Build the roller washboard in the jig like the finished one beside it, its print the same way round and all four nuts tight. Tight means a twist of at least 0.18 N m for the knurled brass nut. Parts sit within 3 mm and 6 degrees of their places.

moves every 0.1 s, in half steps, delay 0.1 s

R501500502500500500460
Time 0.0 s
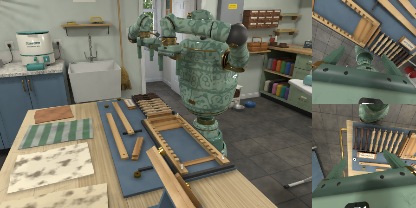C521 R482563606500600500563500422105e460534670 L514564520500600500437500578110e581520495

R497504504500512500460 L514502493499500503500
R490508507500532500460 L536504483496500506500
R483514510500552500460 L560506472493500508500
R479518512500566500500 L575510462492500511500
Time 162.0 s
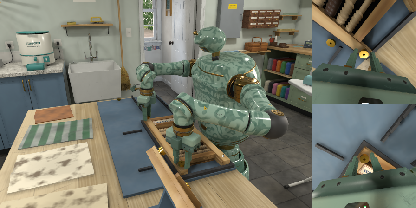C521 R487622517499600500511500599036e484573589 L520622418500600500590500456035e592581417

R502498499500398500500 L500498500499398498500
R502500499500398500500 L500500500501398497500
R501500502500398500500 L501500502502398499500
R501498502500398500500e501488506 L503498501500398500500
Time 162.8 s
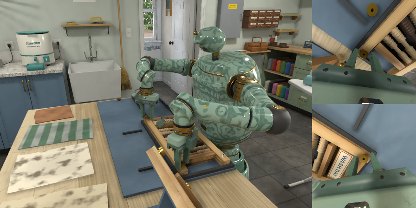C521 R487622516500600499403500525036e485566590 L520622418500600500557500582035e592578416

hold
L501498502
R501500502500494500500 L503498501500494500500
R501500502501456502500 L503498501500458500500
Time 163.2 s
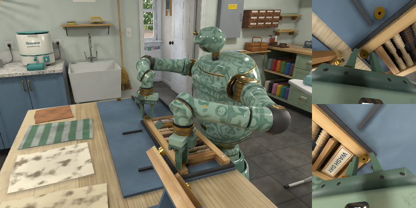C521 R487621517500600499403500524036e484566590 L520622418500600500555500584035e592578416

R501498502501418502500 L501498502500418500500
R502498499500402500500 L501498502500400500500e500486500
R502498499500398500500 L501498502502398499500
R501500502500396500500 L500498500502398499500
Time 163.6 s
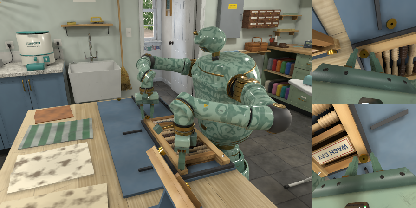C521 R487621517500600499407500464036e485563590 L520622418499600500497500600035e593575416

R501498502500398500500 L502500499500398500500
R501498502500398500500 L502500499499398498500
R503500501500398500500 L501498502500398500500
R500500500501398502500 L501498502500398500500
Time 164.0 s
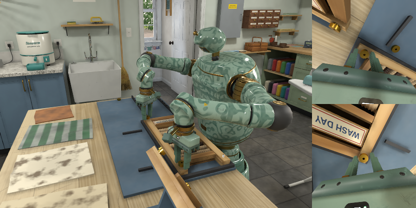C521 R487622517501600499468500405036e486560589 L520622418500600500421500562035e593574417

R500498500501396502500 L503500501502398499500
R503498501502396499500 L500498500500396500500
R503498501500398500500e501498497 L500498500500398500500
R500500500500398500500 L501498502500398500500
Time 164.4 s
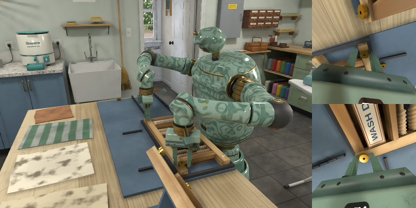C521 R487621517501600501535500406036e487558589 L520622418500600499400500498035e593572417

R501500502500404500500 L503498501500404500500
R501498502500440500500 L500498500500440500500e503486501
R501498502500488500464 L500500500500486500464
R500500500500542500500 L501500502500540500500
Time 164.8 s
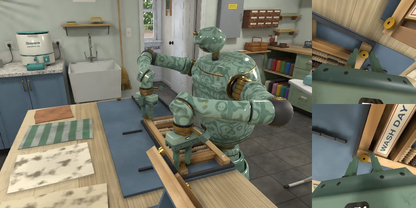C521 R487621517501600500578500438025e487557589 L520622418500600500415500447023e593570417

R500500500500582500500 L501500502500584500500
R500500500500600500500 L501500502500602500500
R500500500500604500500 L501500502500602500500
R500500500500602500500 L503500501500602500500
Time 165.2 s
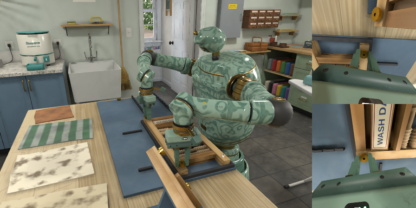C521 R487621517501600500530500405024e486558589 L520622418500600500400500504023e592572417

R500500500500602500500 L503500501500604500500
R500500500500604500500 L503500501500604500500
R500500500500604500500e495520503 L503500501501604502500
R500500500500602500500 L503500501501602502500
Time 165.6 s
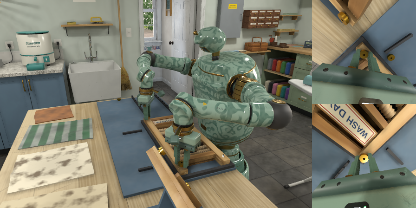C521 R487621517501600500445500416024e486561589 L520622418499600500439500579023e592574417

R500500500498602501500 L503500501500602500500
R500500500498602501500 L503500501500602500500
R500500500500604500500 L503500501500604500500
R500500500500602500500 L504500500500604500500
